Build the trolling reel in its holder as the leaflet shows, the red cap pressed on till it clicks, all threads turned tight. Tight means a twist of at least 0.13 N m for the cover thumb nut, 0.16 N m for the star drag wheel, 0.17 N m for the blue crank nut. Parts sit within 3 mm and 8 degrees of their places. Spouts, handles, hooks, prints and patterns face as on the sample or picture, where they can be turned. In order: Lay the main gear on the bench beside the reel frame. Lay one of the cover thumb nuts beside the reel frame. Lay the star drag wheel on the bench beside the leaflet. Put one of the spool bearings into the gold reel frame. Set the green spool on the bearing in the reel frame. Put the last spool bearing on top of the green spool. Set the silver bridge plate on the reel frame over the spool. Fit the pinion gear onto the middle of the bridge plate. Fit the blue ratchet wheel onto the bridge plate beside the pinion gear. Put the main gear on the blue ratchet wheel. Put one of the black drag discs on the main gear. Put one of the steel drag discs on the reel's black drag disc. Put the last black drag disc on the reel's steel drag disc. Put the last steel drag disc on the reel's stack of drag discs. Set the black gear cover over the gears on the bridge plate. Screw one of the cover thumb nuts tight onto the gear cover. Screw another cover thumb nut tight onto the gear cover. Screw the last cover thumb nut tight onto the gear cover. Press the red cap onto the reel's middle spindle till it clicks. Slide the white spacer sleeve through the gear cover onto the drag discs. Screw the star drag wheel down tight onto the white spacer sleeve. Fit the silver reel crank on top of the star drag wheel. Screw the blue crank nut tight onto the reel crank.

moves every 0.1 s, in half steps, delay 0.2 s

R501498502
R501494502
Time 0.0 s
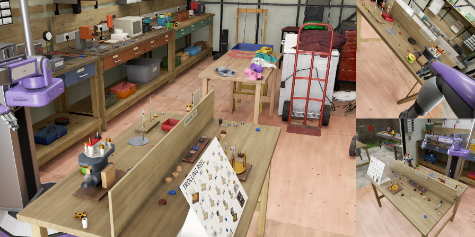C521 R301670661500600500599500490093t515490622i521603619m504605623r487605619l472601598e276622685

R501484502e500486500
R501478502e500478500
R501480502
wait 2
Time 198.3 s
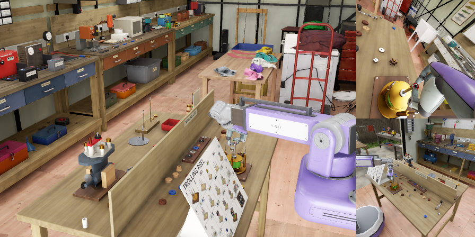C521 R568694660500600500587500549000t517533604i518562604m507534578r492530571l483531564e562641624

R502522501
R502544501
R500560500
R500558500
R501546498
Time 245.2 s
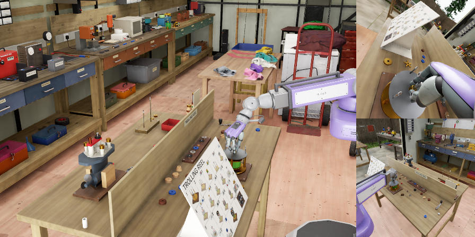C521 R568700661501600500423501437006t515538622i523559622m506558623r492529564l483531556e611646685

Rt500506498i499496499m500498499r500500499
Rt500501500i501500500m500500501r501500500l501500500
Rt500499500i501500500m500501500r500500499l500500499
Ri500501500r499500500l499500500
Rt500499500i499501500m500501500r499500500l500500501
Rt500499500i499502500m500502500l500500501
R502498501t500495500i500506500m500506500r500500501l501500501
Rt500490499i500509500m500509499r500501506l500499505
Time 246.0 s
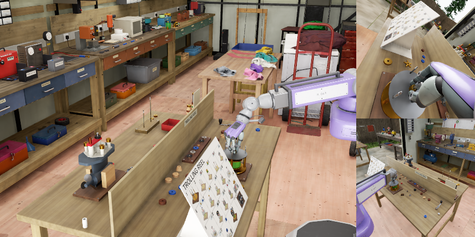C521 R568700661501600500423501437010t515535622i524561622m506559623r492528564l483531556e611646685

Rt500493500m500506500l500500509
Rt500496500i500503500l500500506
Rr499502506l500502508
Ri500498500r499502505
hold
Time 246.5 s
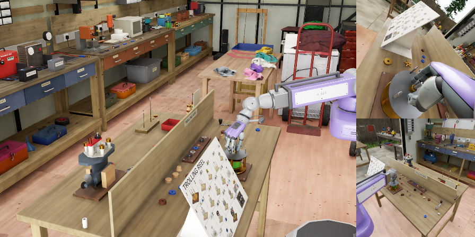C521 R568700661501600500423501437026t515527622i524569622m506567623r492530571l482530563e611646685

Ri500499501r500501503
Rr500500502l500501502
Rl500501502
Rl500501502
R502494501
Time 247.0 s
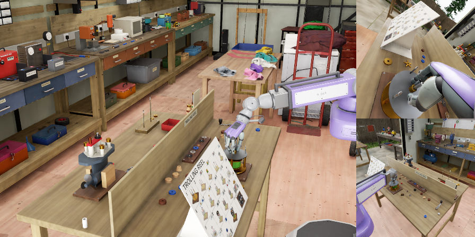C521 R568700661501600500423501437025t515527622i524568623m506567623r492532577l482532569e611646685

R502480501
R502460501l500500501
R502440501
R501428503
R501436503
R502452501
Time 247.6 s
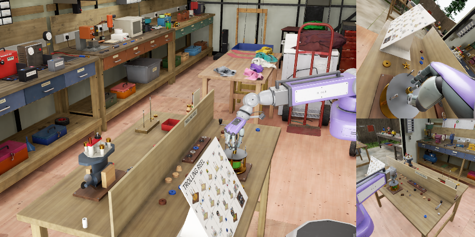C521 R568695661501600500423501437025t515527622i524568623m506567623r491532578l482532570e611640685

R502472501
hold
hold
hold
hold
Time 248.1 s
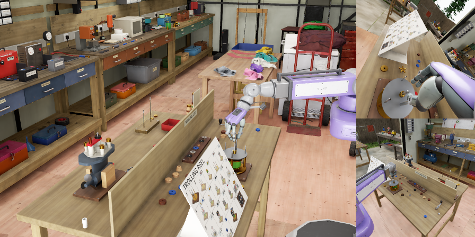C521 R568684661501600500423501437025t515527622i524568623m506567623r491532578l482532570e611632685

hold
R502500501
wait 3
Rt500499500i500502500
Rt500492502i499511500m500493497
Rt500478502i497524499m499483488
Rt500472501i494530496m499477477
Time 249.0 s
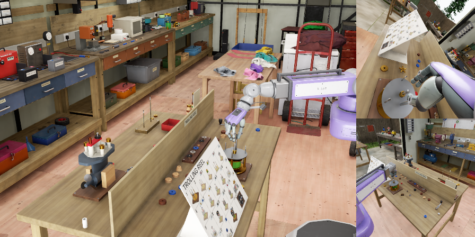C521 R568684661501600500423501437025t515527622i524568623m506567623r491532578l482532570e611632685

Rt500473499i495525495m500478473
Rt500482498i494514496m501485477
Rt500489498i497506498m501493487
Rm501497492
hold
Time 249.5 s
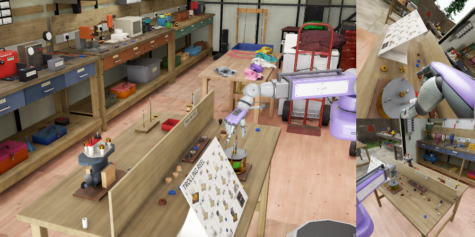C521 R568684661501600500423501437060t515495623i518601619m505540595r491532578l482532570e611632685

R495500509500506500500t500503500i500497501
R487504522499520502500t500507500i499493502
R477508535499532502500t500510500i499491503
R471512541500538500500t500511500i499490502
R467516543502540501500t500510497i500490496
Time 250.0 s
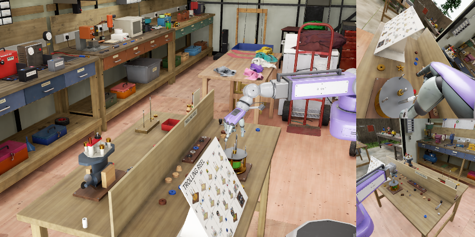C521 R566685664500600499418500443058t515495622i515599620m506537587r491532578l482532570e611633686

R465520544502540501500t500511489i500490491
R462522545502540501500t500510487i501490486
R459526545500540500500t500509488i501490487
R459528545500542500500t501509492i502490492
R458532547502542501500t501506496i501496496
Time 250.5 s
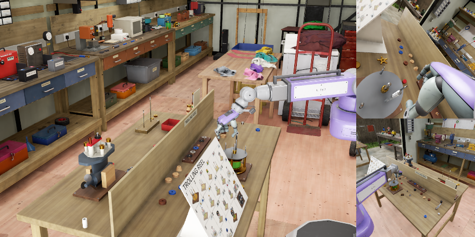C521 R557689674501600500404500474033t515512611i515582611m506537587r491532578l482532570e608636688

R456534546502542501500t501505497i500497499
R455534545502540501500t500501500
R456534546502540501500t500503500i501495499m500499499r500499498l501500499
R455536548502540501500t500501499i500499500m500499500r500499500l501500501
R456534551500542500500t500502499i500498499l501500500
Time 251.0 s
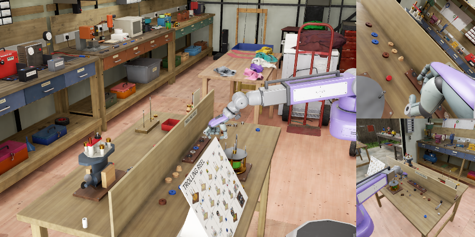C521 R546698685501600499400501508021t516520606i517575605m506536587r491532578l482532570e599643689

R458534554500542500500t500505498i500496499m500499498r500500497l501500499
R464532557502542501500t500501499i500501500m500501500r500501500l500500501
R467528559502540501500i500501501
R472522558502540501500r500500501
R477516554502540501500
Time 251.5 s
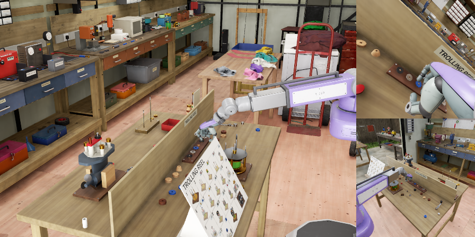C521 R535707698500600499409500543015t516523604i517572605m506536585r492531577l482532570e588651691

R484512546502540501500
R486508536500540500500
R488506528500540500500
R488504521500542500500
R490504517503542499500
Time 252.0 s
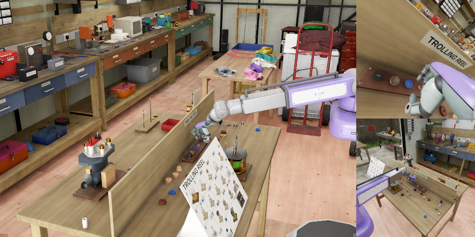C521 R530711710500600499429500570017t516523604i517574605m506536586r492531578l482532571e578655694

R489504514501540498500
R490502513500538500500
R492502509500536500500
R494500506500528500500
R498500503500516500500
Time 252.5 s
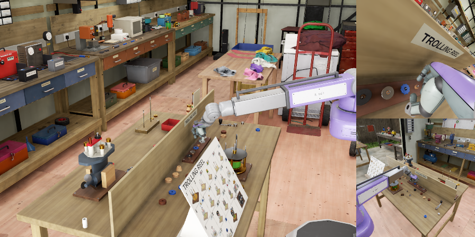C521 R527712713500600499457500590017t516523604i517574605m506536586r492531578l482532571e568657692

hold
hold
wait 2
R500510500500508500500
R498524499501518498500
R498536496501522498500
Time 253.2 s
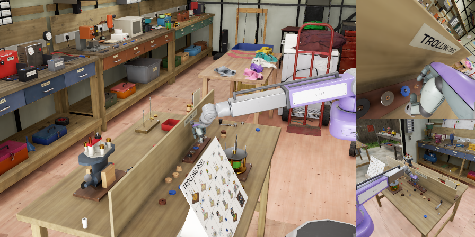C521 R526713714500600499467500594017t516523604i517574605m506536586r492531578l482532571e564657691

R498538496500520500500
R498536499500516500500
R500530500
R502516501500504500500
hold
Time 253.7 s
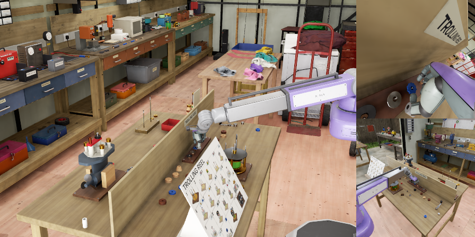C521 R525721713500600500481500598017t516523604i517574605m506536586r492531578l482532571e558665688

hold
Rt501501500i500498500
Rt501505500i500495500
R502498501t501508500i501491500
Rt501509500i501495500
Rt500504500i501495499
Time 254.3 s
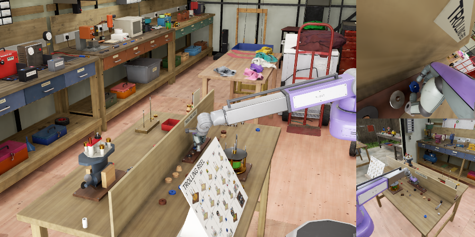C521 R525723713500600500483500599013t517525604i517571606m506536586r492531578l482532571e558667688

Rt500496499i500499499
Rt499496499i500496498m500499499r500500498l501500499
Rt500500499i501494498m500498496r500499496l502499496
Rt500503499
Rt501501501i500499501m500501502r500500501l500501501
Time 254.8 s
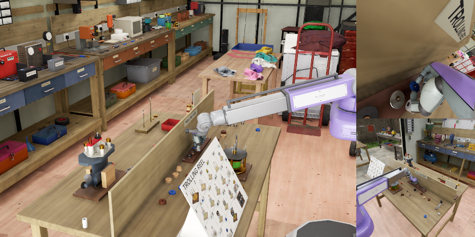C521 R525723713500600500483500599008t517527604i518564604m506536586r492531578l482532570e558667688

Rt500501500i500499500m500501503
Rt500503498i500496498m500501500r500500499l500501501
Rt500504498m500498496r500499496l501499496
Rt500504498i501494497l502499496
Rm500498496r500499496l502499496
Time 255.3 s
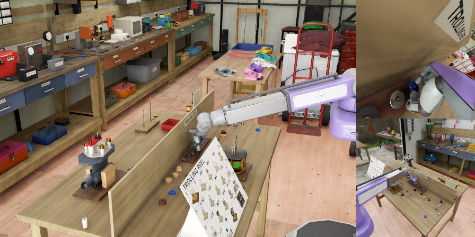C521 R525723713500600500483500599005t517529604i518563605m507536585r492531577l482532569e558667688

Rm500498496r500499496l501500496
Rm500499496r500499496l501499496
Rm500499496r500499496l501499496
R502492501m500499496r500499496l501500497
R502482501m500499496r500499496
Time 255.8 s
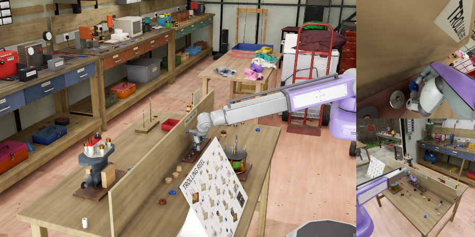C521 R525723713500600500483500599003t518530605i518563605m507533579r492530572l483531562e558667688

R502472501m500499496r500499496l500501499
R502468501
R507468497
R516468489m500501498r500500497l500500499
R530458473
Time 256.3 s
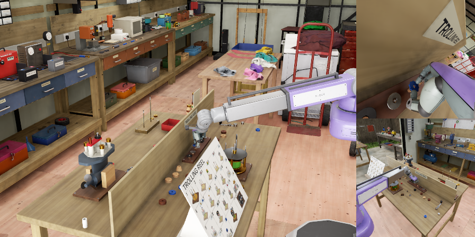C521 R525718713500600500483500599003t518530605i518564605m507532573r492528567l484531559e558663688

R545446455
R557436439500498500500
R564434431503496499500
R564434427
R566440425503496499500
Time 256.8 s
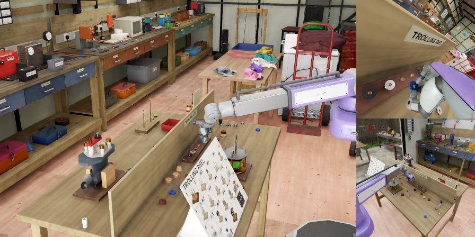C521 R534706703500600500482500598003t518530605i518564605m507533571r492528565l483531557e566654681

R568444421502494501500
R568448417502492501500
R568448417503492499500
R570446421503492499500
R572440433503492499500
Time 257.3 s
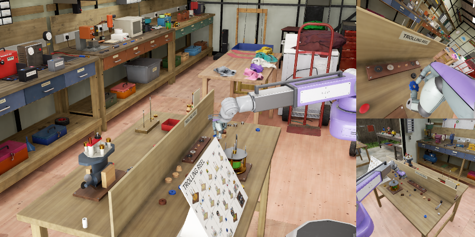C521 R550693684499600503477497597003t518530605i518564605m507533571r492528565l483531557e583642664

R574432453502492501500
R569446466503490499500
R557478471504488500500
R536504475504488500500
R517508487
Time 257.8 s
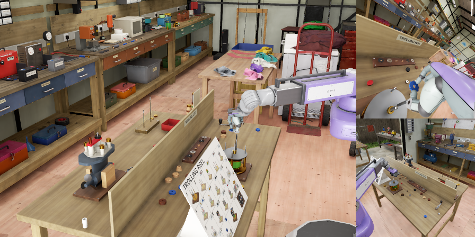C521 R567679670498600506470494595003t518530605i518564605m507533571r492528565l483531557e602630652

R505502499
hold
hold
R503506502499500502500
R505514503498500503500
R505516503498500503500
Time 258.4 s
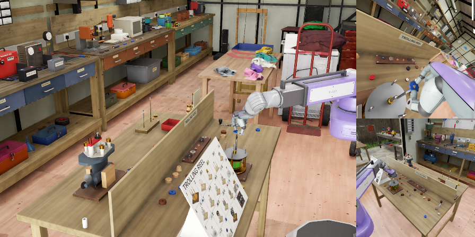C521 R570680668498600507466492594003t518530605i518564605m507533571r492528565l483531557e608631650

R503512502
R502506501499500502500t498503498r499501498
hold
hold
hold
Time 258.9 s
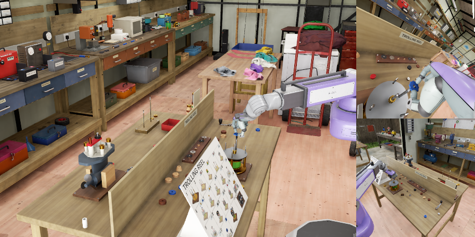C521 R571683668496600506466493594003t518530605i518564605m507533571r492528565l483531557e609634650

R501508503
R501522503499500502500
R502534501498500508500
R503540502494498515500
R505548503490498524500
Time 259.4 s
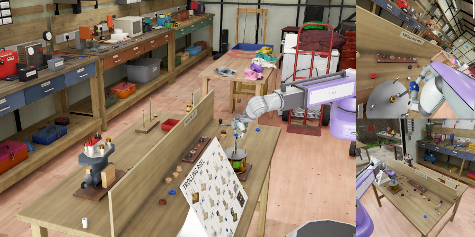C521 R571686668495600506466493594003t517530605i518564605m507533571r492529565l483531557e609636650

R505554503489498531500
R505558503489498535500
R503554502488498532500
R503544502490498524500
R503530502495498513500
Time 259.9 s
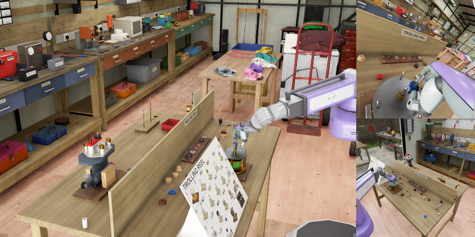C521 R571698668475597499466492594003t517530605i518564605m507533571r492529565l483531557e618648654

R503516502
R502504501499500502500
R501502503
hold
hold
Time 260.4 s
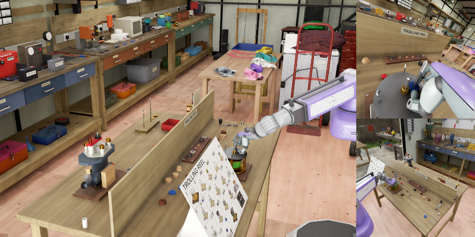C521 R571705667464593494466493594003t517530604i518564605m507533571r492529565l483531557e623655656

Rt500501499i501496499r500500499
Rt500500501i500499500r500500501
Rt500499500i500501500r499500500
Rr500500499
Rt500498500i500502500r500500499
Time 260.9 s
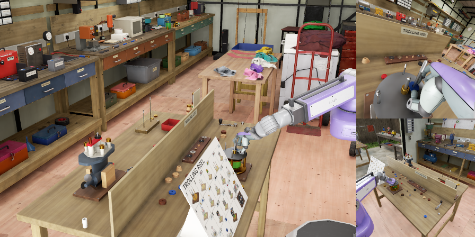C521 R571705667464593494466493594003t517530604i518564605m507533571r492529565l483531557e623655656

Rt499498500
Rt498494500i499505500m500500501r500501500l500500501
Rt498491502i499508500m500501508r500500503l500499505
Rt498490503m500502511l500500509
Rt498492501m500502511r499501508l500500506
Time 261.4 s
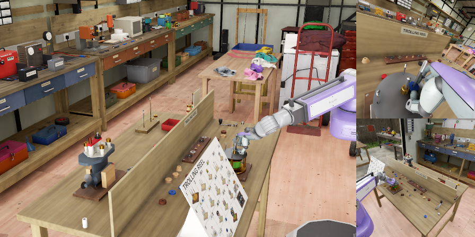C521 R571705667464593494466493594007t517528604i518566605m507533571r492529565l483531557e623655656

Rm499503508r499502507l500501504
Rr499502506l500502507
Rm500501503r500501503
Rm500501502r500501503l500501502
Rl500501502
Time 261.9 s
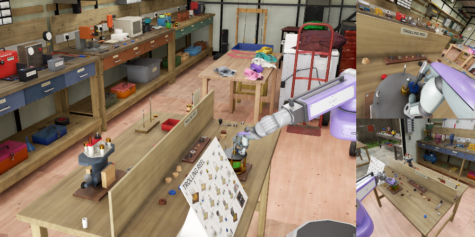C521 R570704667464593494466493594019t517520605i517573605m506536585r491530575l482531566e623655656

Rt498497500l500501502
Rt497497500
R501498503
R501476503t497498499
R501448503
R502422504t499500499
R502410501t502502499
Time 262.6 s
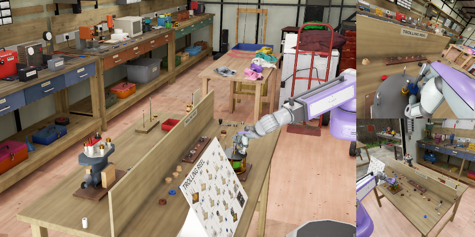C521 R570702667464593494466493594020t515519606i517574605m506536587r491531578l482532570e623654656

R499408490t502502499
R497418473500502500500t501499501i499503500
R493454442498506499500t500497501i499504500
R490492415496512500500
R496520405492520498500
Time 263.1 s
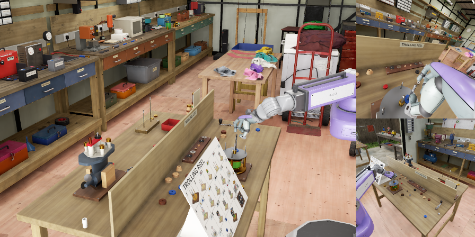C521 R570683665464593494466493594019t516521605i517574605m506536587r491531578l482532570e624637654

R511532411490524497500
R518552422492518498500
R520574428494510499500
R514590434497506501500
R510596436
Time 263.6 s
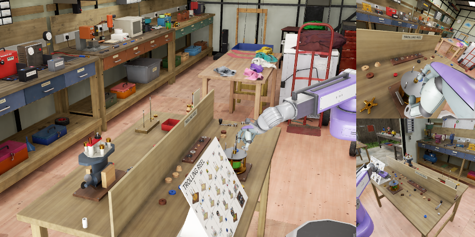C521 R571690643465593495482499598023t516519606i516577605m506537587r491531578l482532570e618640634

R506596439498500499500
R506592443
R505578452
R503558464
R502530480
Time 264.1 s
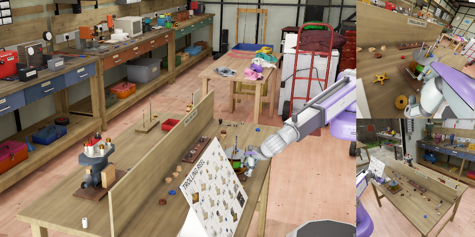C521 R573713627464593494483500599023t516519606i516577605m506537587r491531578l482532570e618659620

R501510494
hold
R501498503
hold
R497506501
R493522500
R488534500500502500500
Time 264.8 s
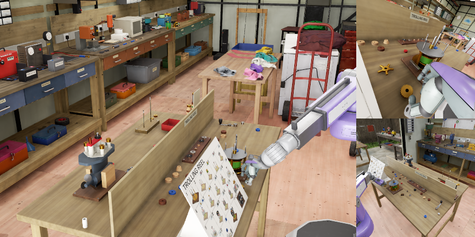C521 R573719623465593494483500599023t516519606i516577605m506537587r491531578l482532570e618666615

R486536501
R486534501
R488530500
R493520500
R497510501
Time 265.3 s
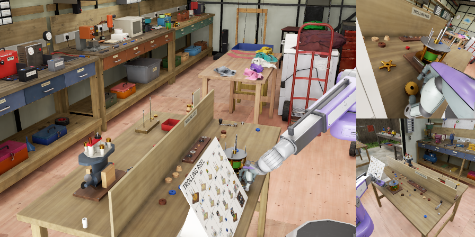C521 R571726623465593494484500599023t516519606i516577605m506537587r491531578l482532570e615673614

Rt500501500i500498500
Rt501504498i501495500
Rt501508498i501491500
Rt501509499
Rt500502500i500498500m500499499r500500498
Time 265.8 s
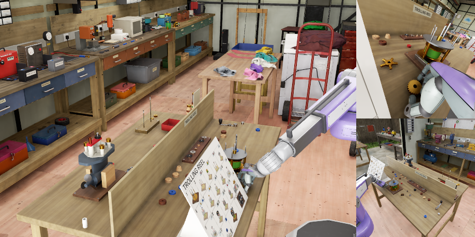C521 R570729622465593494484500599021t517520605i517576605m506537587r491531578l482532570e614675614

Rt500503499i501496499m500498496r500499496l501499497
Rt500504498i501494498
Rm500498496r500499496l502499496
Rt500505498i501493498m500498496r500499496l502500496
Rm500498496r500499496l502500496
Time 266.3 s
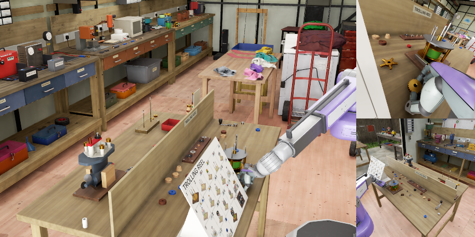C521 R569729623465593494484500599012t518526604i518571604m506535584r491531576l482532568e613675614

Rm501499496r500499496l501499496
Rt500506499i500494499m501499496r500499496l500499496
R502494501m500499496r500499496l500499496
R502484501m500499496r500499496
R501466505t500505498i501495499m500499496r500499496l501500498
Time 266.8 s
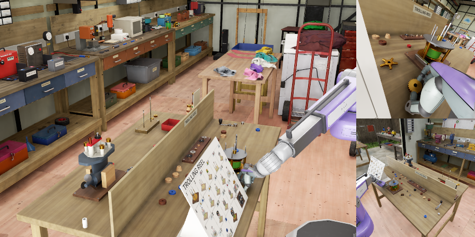C521 R569729623465593494484500599011t517526604i518570604m507533578r492529571l483530561e613675614

R500448516t500503498i500497499m500500497r500500496l500501499
R497428528t500502499i500498500m500501498l500501501
R495410539500498500500t500503499i500497499m500501500r500501498l500501502
R495394548i501496499
R496390554500498500500t501504498i501495498m500500499r500501498l501500501
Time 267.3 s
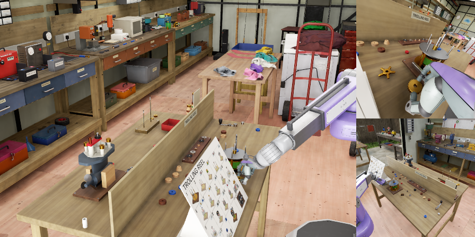C521 R569720625465593494484500599011t517525604i517570605m507532573r492529566l483531558e614667617

R499392560500496500500t501505498i501494498m500500498r500500497l501500500
R503400569500494500500t501506498l501500499
R507412583502490501500m500500498r500500497
R508430596501488503500t500507498i501493498
R505438601501484503500
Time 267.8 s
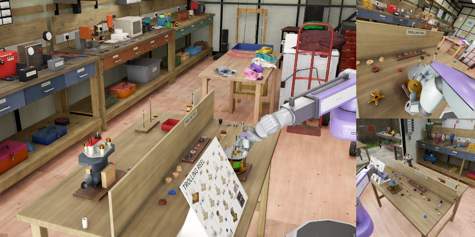C521 R569692641466594492480501598011t517525604i517570605m507533571r492529565l483531557e615645630

R501438600500484500500
R499454588500486500500
R505488570502492501500
R507510546502496501500
R506512522
